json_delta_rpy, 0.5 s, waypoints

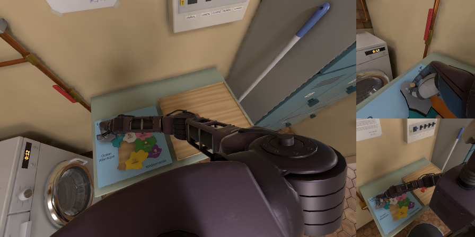R 446 250 920, -18 52 -83, 95 32 -1, 2, tips 13 29 104, 13 49 105, 6 38 53, -8 35 47, -18 35 43. Camera 110 -22 1545, 43 -15 -89, -34 -94 0

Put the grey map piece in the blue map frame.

{"arm": {"position": {"x": 0.1, "y": -0.5, "z": -8.9}, "rotation": {"roll": -0.5, "pitch": 0.3, "yaw": 0.3}, "grip": 0.00, "thumb": {"thumb_x": 1.0, "thumb_y": 9.8, "thumb_z": -3.0}, "index": {"index_x": 1.7, "index_y": -8.7, "index_z": -3.4}, "middle": {"middle_x": 0.0, "middle_y": 0.0, "middle_z": -0.1}, "ring": {"ring_x": -0.1, "ring_y": -0.7, "ring_z": 0.8}, "little": {"little_x": 0.3, "little_y": 0.0, "little_z": -0.1}}}
